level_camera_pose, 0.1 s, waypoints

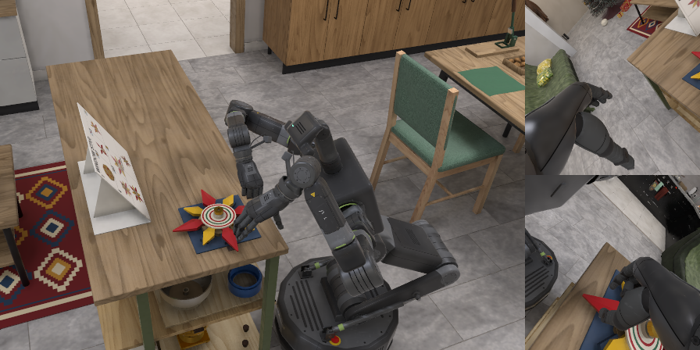R 32 1246 1398, 0 100 0, 43 0 -90, 22, tips 15 21 125, 15 73 126, 6 44 74, -10 40 66, -21 39 60. L 43 1020 1020, 0 100 0, 98 0 21, 96, tips 15 12 123, 21 -106 124, 4 -106 125, -13 -107 122, -28 -104 102. Base. Camera 2103, 3 63 77, 100 -5 0
R508812599500600500543500410022t500500500i500500500m500500500r500500500l500500500 L511755505500600500598500521096t500500500i500500500m500500500r500500500l500500500 B500500500

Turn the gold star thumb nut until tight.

R508806599500600500543500410022r500500499
